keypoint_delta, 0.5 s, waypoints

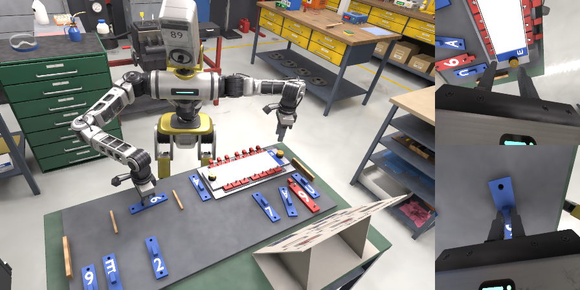R -215 823 651, 0 100 0, -55 0 84, 13. L 311 676 914, 0 100 0, 1 0 100, 40. Base. Camera 860, 4 63 77, 100 -7 0

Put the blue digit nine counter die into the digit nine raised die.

R526430544498501515503501485 B500500500
